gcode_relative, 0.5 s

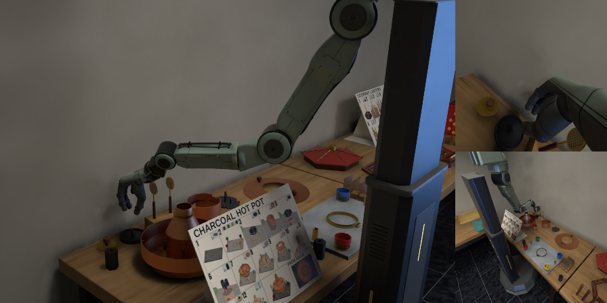R 680 274 116, 11 1 -99, 99 10 11, 26, tips 20 34 148, 31 79 150, 8 79 150, -13 48 80. Base. Camera -568 1226 872, 62 -71 -34, -75 -66 2

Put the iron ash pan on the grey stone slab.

G91 G1 X0.0 Y2.5 Z-35.3 A-0.2 B-0.4 C1.4 S26.0
